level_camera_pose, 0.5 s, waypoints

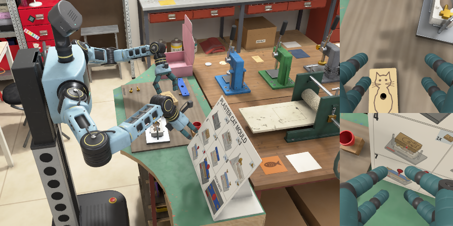R 61 895 1166, 49 82 30, 51 0 -86, 21, tips 19 -18 131, 19 18 131, -19 18 131, -19 -19 131. L -37 942 1589, 20 80 -56, -94 -1 -35, 72, tips 19 44 131, 19 -44 131, -19 -44 131, -19 44 131. Base. Camera 1903, -1 57 82, 100 2 0
R515724542549582530551500414021t500500500i500500500m500500500r500500500 L491735647520580444406499465072t500500500i500500500m500500500r500500500 B500500500

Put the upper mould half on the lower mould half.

Rt500500499r500499500 L494743657523582448409499459073t500501500
